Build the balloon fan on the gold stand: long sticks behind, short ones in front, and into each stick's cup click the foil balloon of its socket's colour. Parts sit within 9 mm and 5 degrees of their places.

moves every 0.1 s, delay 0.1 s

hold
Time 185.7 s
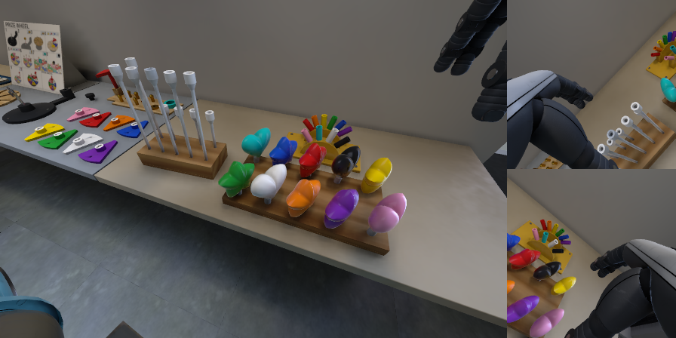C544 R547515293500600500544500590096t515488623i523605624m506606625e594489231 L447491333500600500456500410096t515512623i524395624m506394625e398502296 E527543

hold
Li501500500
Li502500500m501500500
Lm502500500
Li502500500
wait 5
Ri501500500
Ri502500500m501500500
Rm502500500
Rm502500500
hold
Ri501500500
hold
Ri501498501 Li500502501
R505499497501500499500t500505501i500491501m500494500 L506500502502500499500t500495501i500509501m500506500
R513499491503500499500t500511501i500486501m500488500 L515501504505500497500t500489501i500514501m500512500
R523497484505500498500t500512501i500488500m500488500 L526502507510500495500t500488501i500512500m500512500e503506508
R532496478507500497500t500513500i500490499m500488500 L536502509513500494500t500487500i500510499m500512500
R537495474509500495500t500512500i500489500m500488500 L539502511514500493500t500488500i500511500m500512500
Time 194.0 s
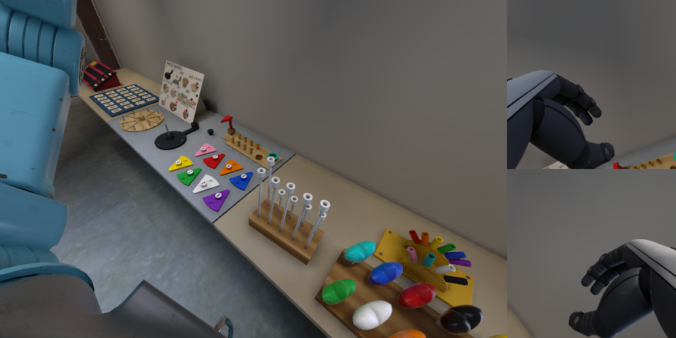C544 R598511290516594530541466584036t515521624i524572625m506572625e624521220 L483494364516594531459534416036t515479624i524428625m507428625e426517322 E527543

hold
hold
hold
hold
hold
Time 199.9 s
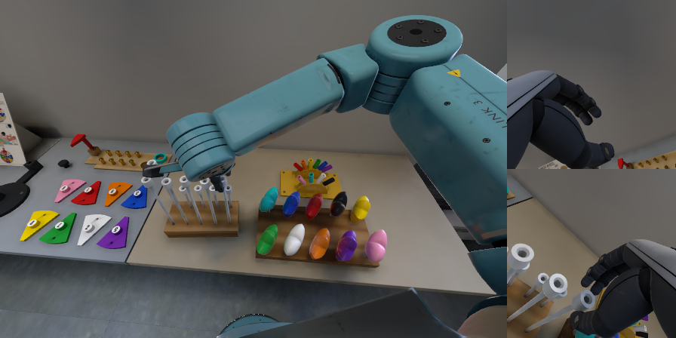C548 R481590321499600501507499600031t515524624i524570625m506570625e547525316 L400492323492594534522535409036t515479624i524428625m507428625e381515255 E487548

Rt500504500i500495500m500495500
Rt500504500i500495500m500495500
Rt500504500i500494500m500495500
Rt500504500i500494500m500495500
Rt500501500i500494500m500495500
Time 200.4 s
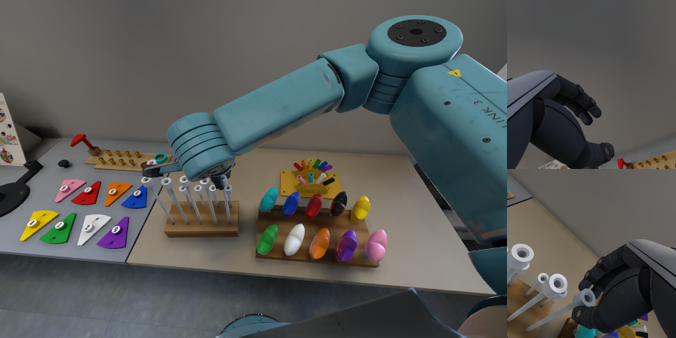C548 R481590321499600501507499600018t515530624i524562626m506563625e547525316 L400492323492594534522535409036t515479624i524428625m507428625e381515255 E487548

Ri499498500m501500500
Rt500508498i499497499m500498499
Rt501515496i499495498m500496498
R500499500t502517495i499493497m499494497
R500490500m500493497
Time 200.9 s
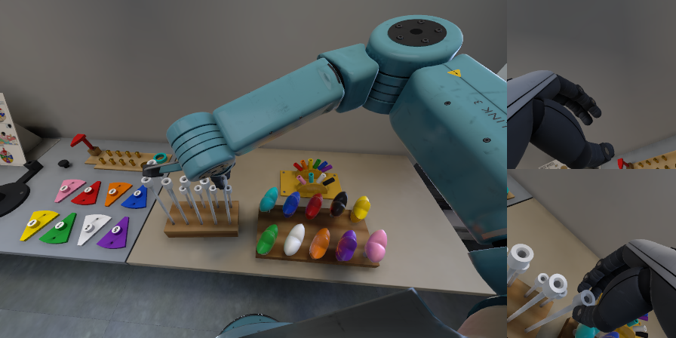C548 R481590321499600501507499600014t515531624i524559626m506561625e547525316 L400492323492594534522535409036t515479624i524428625m507428625e381515255 E487548

R500479500t502515495i498491497m500492496
R500471500m500492497
R502468500
R509471503500501501500
R518476506499501503500
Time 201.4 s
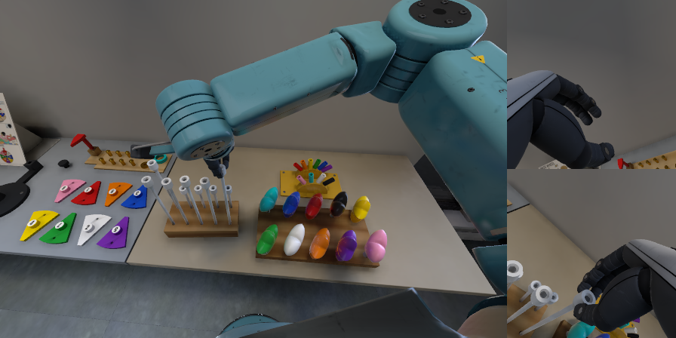C548 R481578321499600501507499600011t515533624i524559625m507560625e549520315 L400492323492594534522535409036t515479624i524428625m507428625e381515255 E487548

R532481511499502507500e544492498
R544485516500504510500
R549489520500505511500
R550493522501504512500
R550495523501504513500
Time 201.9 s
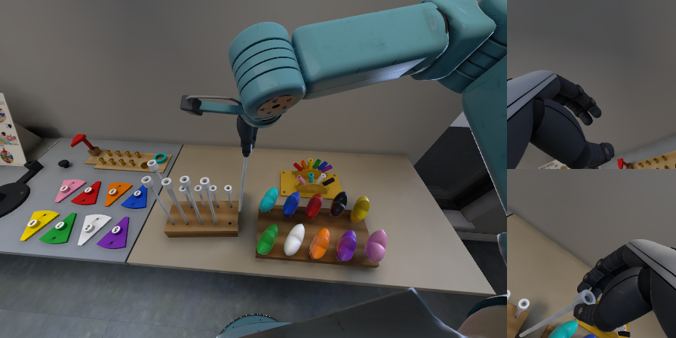C548 R498569328485599501512501599011t515533624i524558625m507559625e575518313 L400492323492594534522535409036t515479624i524428625m507428625e381515255 E487548

R551495523501505513500e565517471
R551496523501505512500e561517465
R551497522501504512500e555518460
R551498522501504511500e548519458
R551499521501505510500e541516457
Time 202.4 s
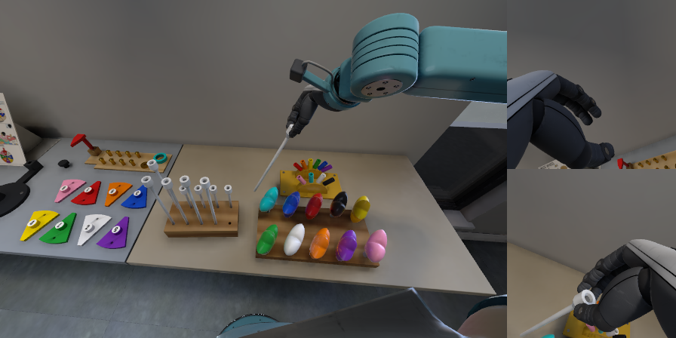C548 R525566340463593504519503598011t515533624i524558625m507559625e609528297 L400492323492594534522535409036t515479624i524428625m507428625e381515255 E487548

R552502519500504509500
R552504517499503508500
R553505516498503507500
R553505515498503506500t503515496
R552505515498503506500
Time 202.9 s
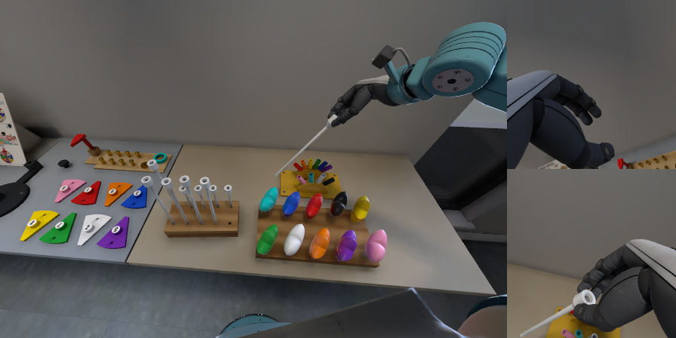C548 R552567350448585506525508596011t515533624i524558625m507559625e626536276 L400492323492594534522535409036t515479624i524428625m507428625e381515255 E487548

R552507514498503506500
R552507514498503506500
R552507514498503505500
R552508514498503505500
R552510514498503505500
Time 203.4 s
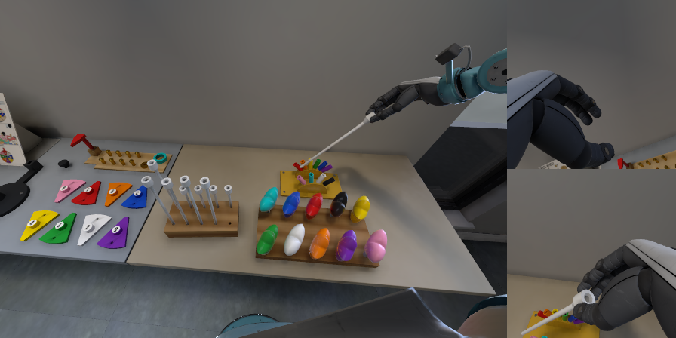C548 R580570358439579506529515595011t515533624i524559626m507559625e630538265 L400492323492594534522535409036t515479624i524428625m507428625e381515255 E487548

R552511513497502504500
R551512513497502504500
R551513513497502504500
R550514513498502503500
R544516513498503502500
